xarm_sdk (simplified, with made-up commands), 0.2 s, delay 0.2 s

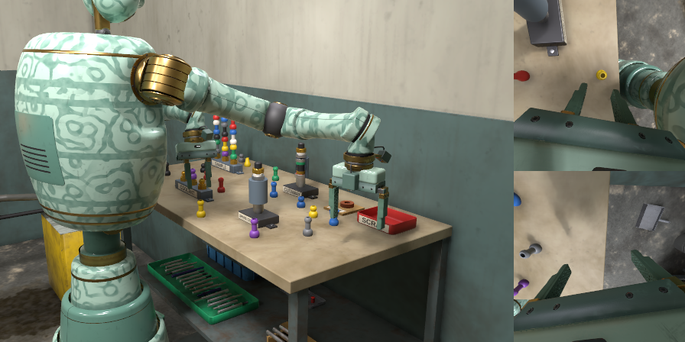R 262 -635 942, 0 -1 -100, 0 -100 1, 110. L 244 -136 937, -16 -25 -96, -85 53 1, 44. Base. Camera -742 -1181 1347, 74 62 -25, 64 -77 -1
right.set_servo_cartesian([262.2, -635.2, 942.4, 179.7, 0.1, -0.2])
right.set_gripper_position(850)
left.set_servo_cartesian([243.6, -136.3, 937.4, 179.6, -17.1, -121.9])
left.set_gripper_position(340)
base.move(0.0, 0.0, 0.0)

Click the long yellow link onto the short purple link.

right.set_servo_cartesian([262.4, -635.2, 942.2, 179.7, 0.1, -0.2])
left.set_servo_cartesian([223.0, -162.8, 930.9, 180.0, -20.0, -119.9])
